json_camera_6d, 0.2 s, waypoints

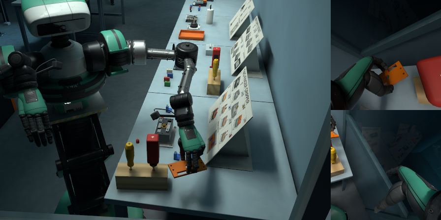R -378 63 959, -1 83 56, 45 50 -74, 96, tips 15 -12 123, 21 106 124, 4 106 125, -13 107 122, -28 104 102. L 75 189 1069, -1 84 54, -34 -51 79, 50, tips 15 -15 124, 23 -79 125, 7 -81 125, -10 -42 56, -22 -38 54. Base. Camera 883, 0 -83 -55
{"right": {"position": [-0.378, 0.063, 0.959], "rotation": [0.891, -0.247, 0.382, 0.455, 0.498, -0.738], "gripper": 0.096, "thumb": [0.015, -0.012, 0.123], "index": [0.021, 0.106, 0.124], "middle": [0.004, 0.106, 0.125], "ring": [-0.013, 0.107, 0.122], "little": [-0.028, 0.104, 0.102]}, "left": {"position": [0.075, 0.189, 1.069], "rotation": [-0.940, 0.178, -0.290, -0.340, -0.510, 0.790], "gripper": 0.050, "thumb": [0.015, -0.015, 0.124], "index": [0.023, -0.079, 0.125], "middle": [0.007, -0.081, 0.125], "ring": [-0.010, -0.042, 0.056], "little": [-0.022, -0.038, 0.054]}, "base": [0.000, 0.000, 0.000]}

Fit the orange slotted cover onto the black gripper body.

{"right": {"position": [-0.378, 0.063, 0.959], "rotation": [0.891, -0.248, 0.382, 0.455, 0.498, -0.738], "gripper": 0.096, "thumb": [0.015, -0.012, 0.123], "index": [0.021, 0.106, 0.124], "middle": [0.004, 0.106, 0.125], "ring": [-0.013, 0.107, 0.122], "little": [-0.028, 0.104, 0.102]}, "left": {"position": [0.075, 0.188, 1.069], "rotation": [-0.940, 0.178, -0.290, -0.340, -0.510, 0.790], "gripper": 0.035, "thumb": [0.015, -0.029, 0.123], "index": [0.023, -0.073, 0.125], "middle": [0.007, -0.072, 0.123], "ring": [-0.010, -0.041, 0.057], "little": [-0.021, -0.038, 0.054]}, "base": [-0.004, 0.002, 0.020]}
